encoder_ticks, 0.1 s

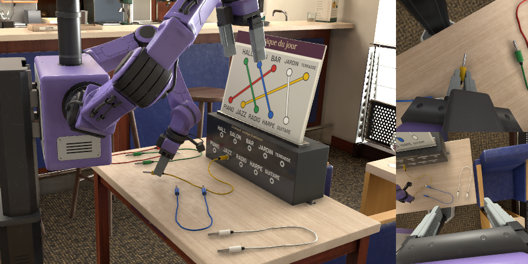R joints 161 65 67 94 49 157 -51, 398 -366 481, 24 3 -97, 25 -97 4, 94. L joints 114 12 52 110 103 81 23, 320 57 41, -35 20 -92, 48 88 1, 12. Torso joints 731. Base. Camera -89 -1396 644, 33 90 -30, 94 -34 3
3877,2790,2809,3122,2607,3834,1466,94,3345,2185,2640,3302,3216,2967,2313,12,731,0,0,2048

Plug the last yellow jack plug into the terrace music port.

3877,2791,2808,3122,2607,3834,1464,94,3418,2062,2689,3194,3197,3119,2050,0,731,0,0,2048
